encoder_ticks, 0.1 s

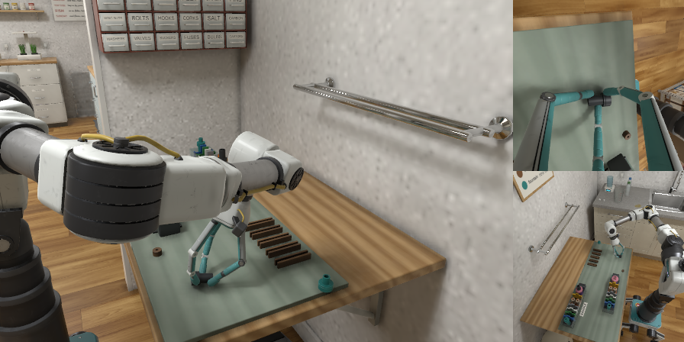R joints 99 70 -107 103 -77 92 74, 385 -316 811, -37 8 -93, -68 66 33, 25, tips 0 -17 198, 18 7 198, -18 9 199. Torso joints 269. Base. Camera 186 -972 1332, 41 83 -38, 90 -44 0
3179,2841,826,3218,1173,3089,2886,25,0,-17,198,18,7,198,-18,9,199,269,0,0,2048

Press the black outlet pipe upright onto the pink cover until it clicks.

3193,2850,840,3228,1181,3105,2877,10,0,-15,197,11,6,196,-10,5,196,269,0,0,2048
